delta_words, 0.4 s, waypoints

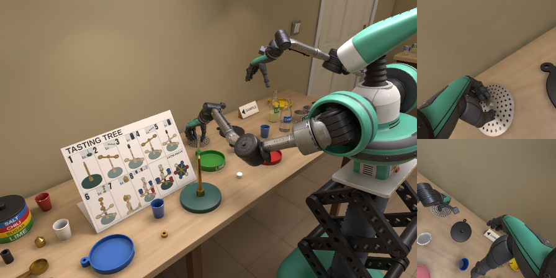R 207 460 1280, 0 100 0, -66 0 75, 96, tips 15 -12 123, 21 106 124, 4 106 125, -13 107 122, -28 104 102. L -70 736 1263, 0 100 0, 76 0 -66, 29, tips 15 -25 124, 21 -69 125, 4 -69 125, -12 -70 122, -27 -72 109. Base. Camera 1556, -1 51 86, 100 3 0

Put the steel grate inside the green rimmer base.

R right 0 L down 1 close 11t500495500i500506500m500506500r500506500l500506500 B500500500
